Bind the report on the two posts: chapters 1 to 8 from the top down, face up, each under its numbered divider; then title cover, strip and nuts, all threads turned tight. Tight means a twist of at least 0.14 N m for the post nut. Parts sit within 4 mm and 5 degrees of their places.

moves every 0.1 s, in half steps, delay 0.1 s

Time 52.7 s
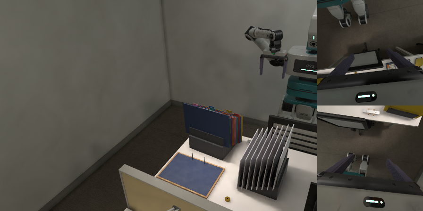C530 R665694650500600500419500559128e652641723 L742706596500600500581500441128e816651598

hold
R500496500 L500496500
R500482500e500484500 L500482500e500484500
R500466500e500466500 L500466500e500466500
R502454500e500456500 L500454500e500456500
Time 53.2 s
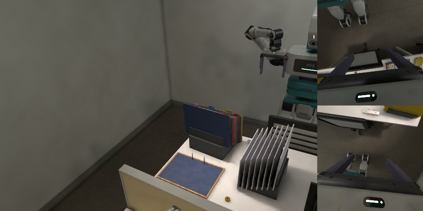C530 R665691650500600500419500559128e653639723 L742703596500600500581500441128e816650598

R500448500e502454498 L500448500e500454502
R500452500e502456498 L500450500e500456502
R500460500e500460500 L500460500e500460500
R500462500e500460500 L500464500e500462500
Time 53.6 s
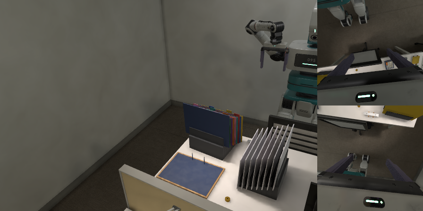C530 R665680650500600500419500559128e653629723 L742692596500600500581500441128e816640598

R500462500e500460500 L500462500e500462500
R500462500e500460500 L500462500e500460500
R500468500e498462502 L500468500e500462498
R500482500e496472501 L500482500e502472498
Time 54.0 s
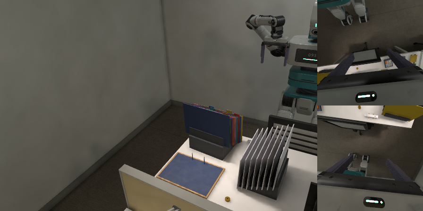C530 R665671650500600500419500559128e653621723 L742684596500600500581500441128e816631598

L500496500
hold
hold
hold
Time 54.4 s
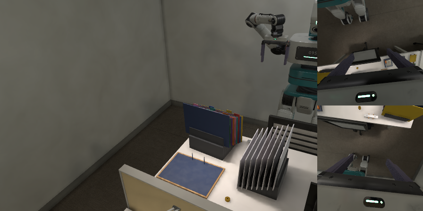C530 R665670650500600500419500559128e652617723 L742683596500600500581500441128e816628598

hold
B501500498
B502500493
B504500486
B506500479
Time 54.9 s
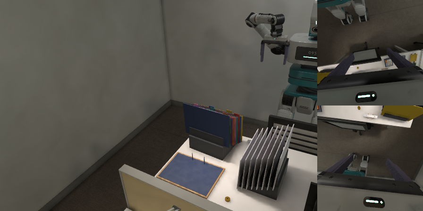C530 R664670651500600500420500560128e652617723 L740683596500600500580500440128e815628597

L498500500 B508500473
R498500500 B509500466
B511499460
B513499454
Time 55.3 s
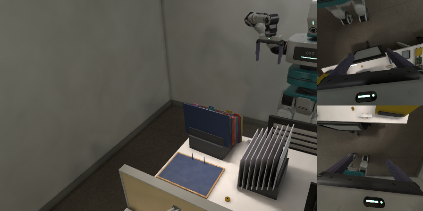C530 R658670657500600500426500567128e652617730 L728683596500600500574500433128e804628591

R498500502 L498500502 B515499449
B516499443
B517499438
R500500502 B519499434
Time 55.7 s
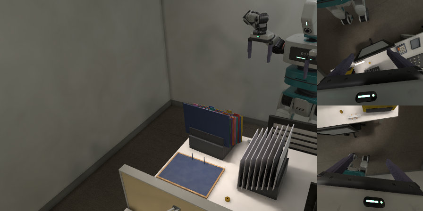C530 R647670670500600500438500579128e653617742 L706683598500600500562500422128e781628581

B520499430
L498500500 B521499426
B521499423
B522498421
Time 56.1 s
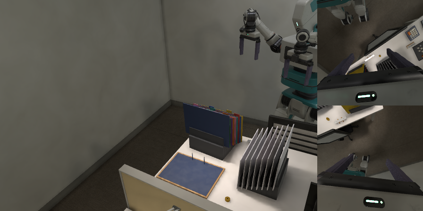C530 R636670689500600500457500590128e658617758 L678683606500600500543500410128e748628573

B523498420
B523498418
B523498417
B523498417
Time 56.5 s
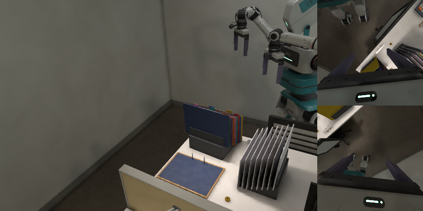C530 R629670714500600500481500598128e667617774 L649683622500600500519500402128e709628573

B523498418
B523499419
B523499420
B522498422
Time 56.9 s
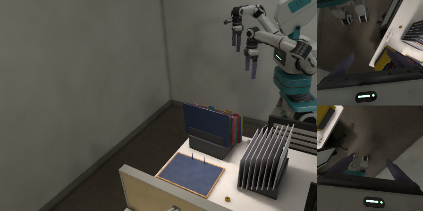C530 R628670739500600500506500600128e681617788 L625683646500600500494500400128e671628583

B521498425
B520499428
B519499431
B518499436
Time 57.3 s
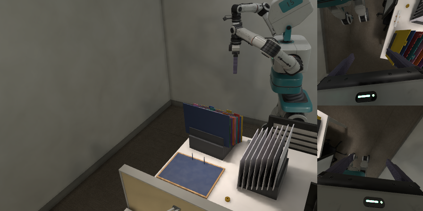C530 R634670762500600500528500596128e696617798 L609683672500600500472500404128e638628600

B517499441
B516499445
B514499450
B512500457
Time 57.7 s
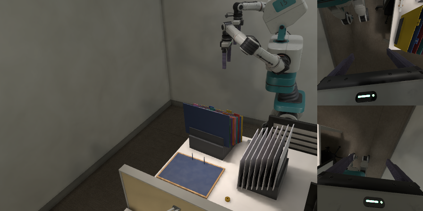C530 R641670778500600500545500589128e709617803 L600683694500600500455500411128e616628619

R500500498 L500500498 B510500463
B509500469
B507500476
B505500482
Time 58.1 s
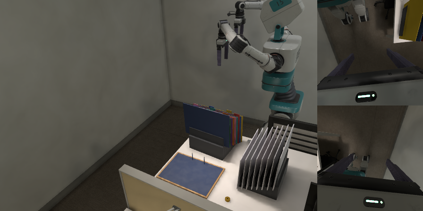C530 R647670787500600500555500584128e718617804 L597683708500600500446500416128e604628633

R498500498 L500498498 B503500489
hold
L500500498 B503500502
B509500506
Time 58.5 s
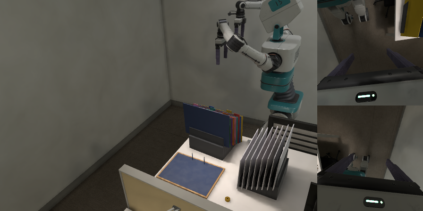C530 R648670789500600500557500582128e720617805 L597683711500600500443500418128e600628638

B516500511
B523500516
B529500520
B535501523
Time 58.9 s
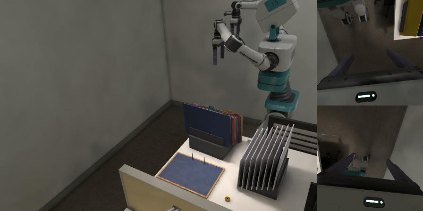C530 R638670791500600500553500584128e712617808 L590683711500600500447500415128e597628637

L498500500 B540501527
B546501532
B551502535
B555502538
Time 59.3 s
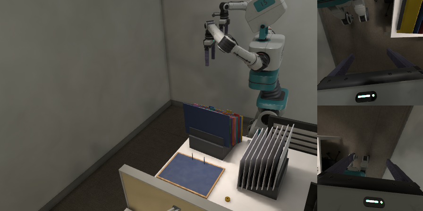C530 R614670795500600500546500589128e688617818 L573683711500600500454500411128e588628638

B558502540
R498500500 B562502543
B565503545
B568503547
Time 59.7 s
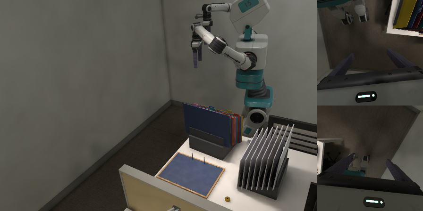C530 R579670796500600500534500594128e650617828 L549682708500600500466500406128e573628637

L498502498 B570503548
B571503549
B571504550
B571504550
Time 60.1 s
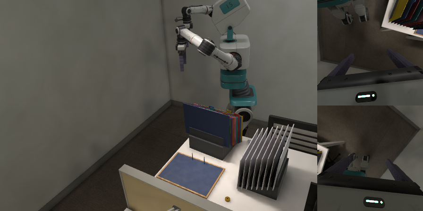C530 R538670792500600500520500598128e605617834 L522683700500600500480500402128e557628634

B571503549
B570503548
B568503547
B565503545
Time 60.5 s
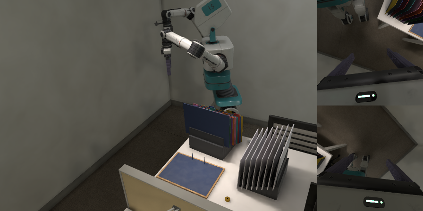C530 R499670781500600500505500600128e558617833 L496683688500600500495500400128e541628627

B562502543
B559502541
B556502538
B551502535
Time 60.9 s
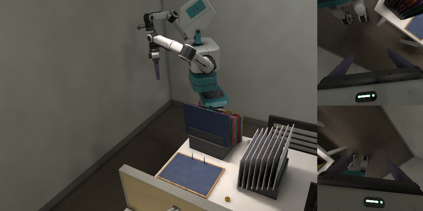C530 R466670767500600500492500600128e516617826 L476683674500600500509500400128e527628620

B546501532
B541501529
B535501524
B529501520
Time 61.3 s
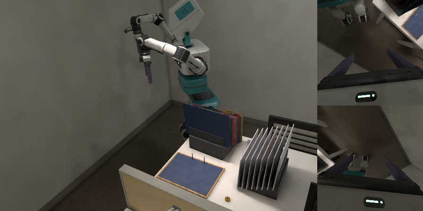C530 R443670755500600500482500598128e486617817 L462683663500600500518500402128e518628614

B523500516
R504498503 L502498502 B517500512
B510500507
hold
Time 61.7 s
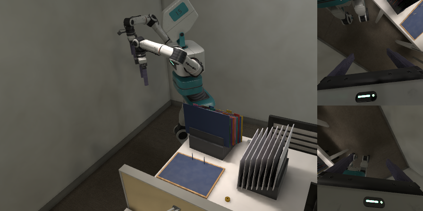C530 R433670748500600500478500597128e471617812 L456683657500600500522500403128e513628610

hold
hold
hold
hold
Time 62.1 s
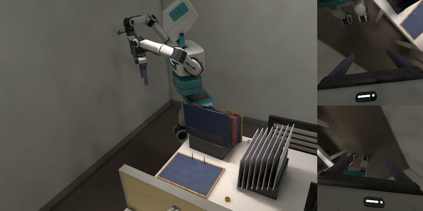C530 R433670748500600500478500597128e470617811 L456683657500600500523500403128e513628610

hold
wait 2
B500500504
B501500512
B503500520
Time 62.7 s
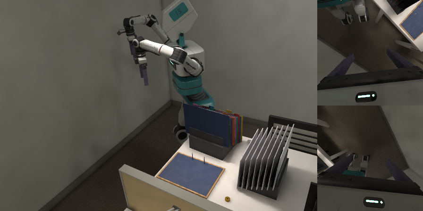C530 R433670747500600500477500597128e470617811 L456683656500600500523500403128e513628610

B504500528
R498500498 B504500536
R500500498 L502500498 B505500543
L502500498 B506500550
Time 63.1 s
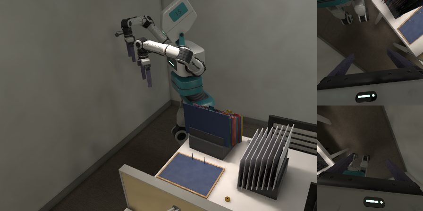C530 R429670736500600500468500595128e462617804 L462683648500600500532500405128e522628607

B507501556
B508501562
R500500498 B508500567
B508500572
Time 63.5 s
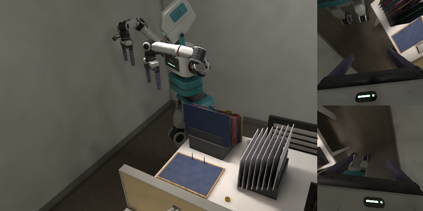C530 R427670715500600500451500587128e447617789 L474683634500600500549500413128e540628605

L502500500 B509501575
B510501578
R500500498 B510501580
B510501581
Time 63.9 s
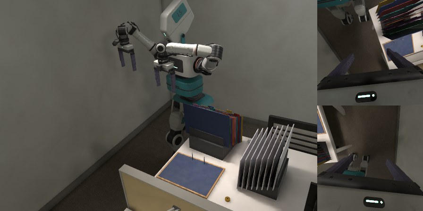C530 R429670687500600500432500573128e431617764 L494683619500600500568500427128e564628606

B510501581
B510500581
B509500580
B509501577
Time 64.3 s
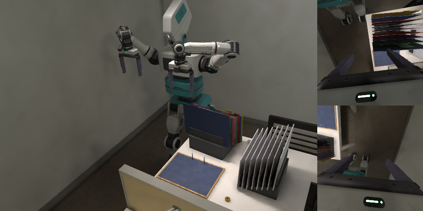C530 R438670659500600500416500554128e421617734 L518683610500600500584500446128e589628614

B509501574
B509501570
B508500566
B507500561
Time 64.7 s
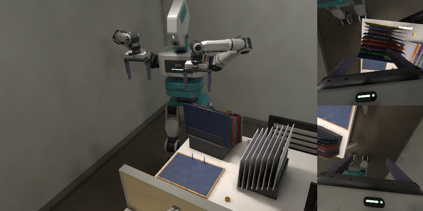C530 R452670636500600500406500534128e419617705 L541683606500600500594500466128e610628627

B507500555
B506501548
B505500541
L498500500 B504500534
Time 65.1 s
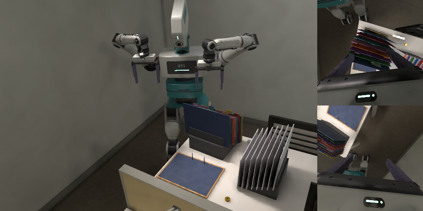C530 R465670622500600500402500518128e422617683 L558683607500600500598500482128e623628639

R498500502 B503500526
R498500502 B502500518
R498500502 B501500510
hold
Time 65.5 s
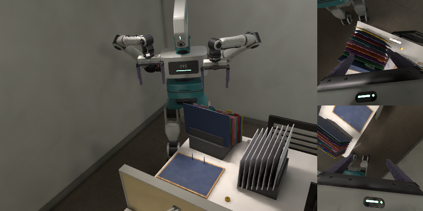C530 R472670616500600500401500511128e424617673 L565683608500600500599500489128e628628646

hold
hold
hold
R512510462478496498460 L502500476495480507460
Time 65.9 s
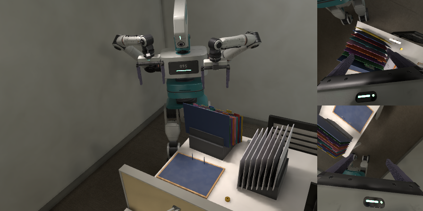C530 R472670617500600500401500511128e424617673 L565683608500600500599500489128e629628646

R523522423458490495460 L502500452488460514460
R522524418451488492460 L504500442487452516460
R516520430451490488500e459520526 L504498440488452514500
R510516441450488482460e448530534 L502496441488452514500
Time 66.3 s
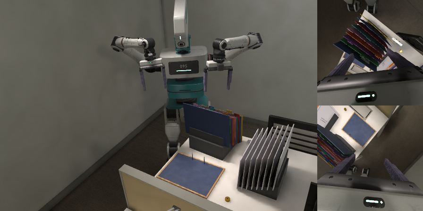C530 R476675602505596471400506503103e421620674 L566683598492599491598510518118e631629647

R507514448453488480460 L501496443487452516460
R504512454453486480460 L501496443489452516460e501496504
R503512460455486478460 L501494443491452515460
R500510465455486476460e434586530 L499492445493452515460
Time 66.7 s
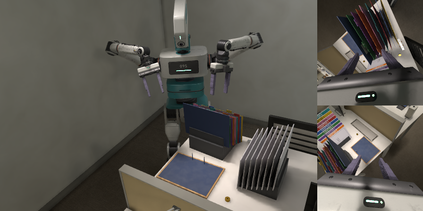C530 R477678591522578441403519489058e409628681 L566682585486597479583523551080e632630648

R497508469455484476472e438596530 L499494445495452515460
R496506473457484477500 L497492445497452516472
R496504477457484477500 L496490449499452516500
R493504481457484477500 L494490452503452517500
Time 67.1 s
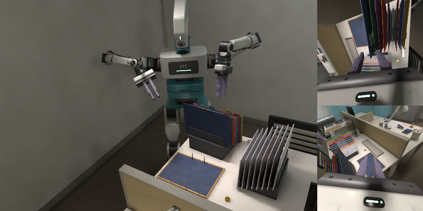C530 R477679585542549424410530469020e396647688 L566680573484594471556533576048e629629646

R490504484459484477500 L491492454507452519500
R492502488465484480500 L491500456507454519500e474496484
R491500490470486483500 L495506459509454520500e478498486
R493500495476488486500 L496512461509454522500e484504485
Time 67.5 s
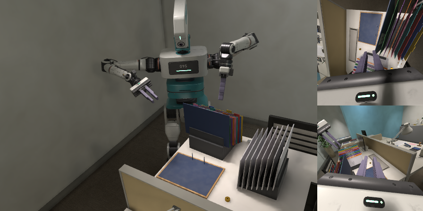C530 R475680582557519420420532450020e390663694 L564679563481594470520533592020e624628642

R492502497482490489500 L496518463509456522500
R492502499483490491500 L500524465509458520500
R490500498481490491500e500538502 L499528469509460520500e495508491
R484500497478488488500 L499532469509458522500e498514488
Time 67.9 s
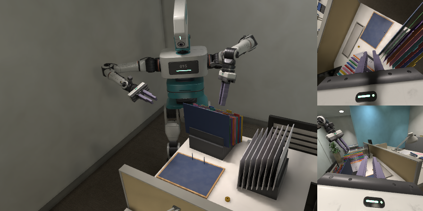C530 R474680581565502424427530439020e389671696 L563684555476593470483526595020e620630638

R478504500474484486500 L499536467509456522500e503524482
R473500502470480483500 L502540466511456522500e509534481
R471500505470478483500 L503542468511456522500e509532483
R466500511472478485500 L503546470510456524500e506526487
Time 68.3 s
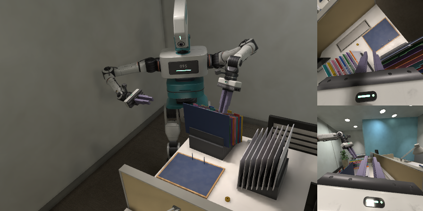C530 R468680581573480435439524425020e390677694 L563692548471591469449513585020e621635635

R461496516474476488500 L503546470510456524500
R456496521475474490500 L504532478508468515500
R449494524477472490500
R440494531479470492500 L500500500
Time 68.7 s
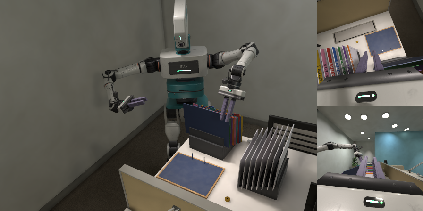C530 R459680585581462455456513411020e391680687 L564700543468589467427500569020e621639632

R431492537480470497500 L500500502498500500500
R424490544486468500500 L500500500
R421488548489468502500
R442490535493478503500
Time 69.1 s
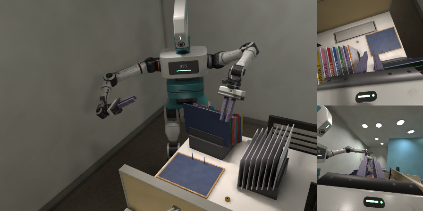C530 R443679593588457480478502402020e394683678 L564700543468588466427500569020e622639632

R475494514498490502500
hold
R502496500
hold
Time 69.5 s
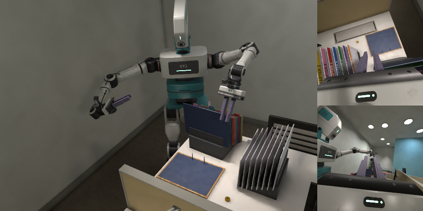C530 R438678597590458487486500401020e396684675 L564700543468588466427500569020e621639632

hold
L541500495499500504491
L581500491496498510500
L599502490494496511500
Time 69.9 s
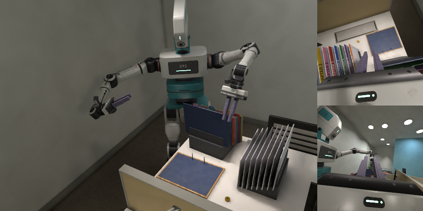C530 R437678597590458487485500401020e396683675 L570700542466588465427499568020e623640633

L597504490494498511500
L595506491494496509500
L594510493492496509500
L596508498492496509500e545528536
